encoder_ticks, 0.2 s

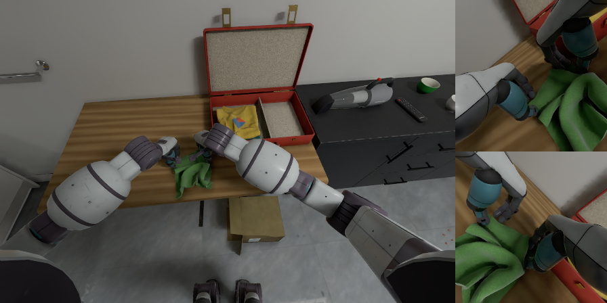R joints 39 21 -60 105 16 -72 37, 568 95 21, -1 -1 -100, 89 45 -2, 21, tips 21 34 153, 30 77 154, 5 74 154. L joints 17 45 -33 119 17 -69 45, 540 230 21, -1 0 -100, -100 2 1, 19, tips 21 -36 153, 30 -77 154, 6 -74 154. Torso joints 560. Base. Head 0 56. Camera 109 0 728, 56 0 -83, 0 -100 0
2494,2285,1370,3242,2227,1227,2468,21,21,34,153,30,77,154,5,74,154,2238,2563,1671,3398,2239,1266,2562,19,21,-36,153,30,-77,154,6,-74,154,560,0,0,2048,2049,2687

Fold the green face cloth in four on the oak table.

2493,2285,1370,3239,2222,1233,2468,17,22,34,153,30,72,154,5,69,154,2237,2563,1671,3395,2235,1273,2562,10,21,-42,153,30,-72,154,6,-69,154,559,0,0,2048,2050,2687
